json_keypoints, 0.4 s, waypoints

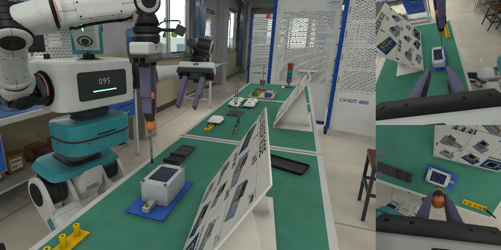R 457 -95 260, 0 0 -100, 45 -90 0, 33. L 430 108 229, 20 -68 -71, -96 -29 0, 46. Base. Camera 959 -608 427, -57 77 -29, 81 59 1
{"right": {"points": [456.2, -94.7, 380.4, 445.0, -71.3, 260.3, 468.4, -118.3, 260.5]}, "left": {"points": [406.1, 188.6, 314.0, 398.6, 98.1, 228.8, 462.2, 117.0, 229.0]}, "base": [0.0, 0.0, 0.000]}

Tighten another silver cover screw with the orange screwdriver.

{"right": {"points": [450.6, -77.1, 381.4, 441.3, -74.2, 261.4, 461.1, -79.2, 261.5]}, "left": {"points": [406.0, 188.6, 313.4, 398.5, 98.1, 228.3, 462.1, 117.0, 228.5]}}
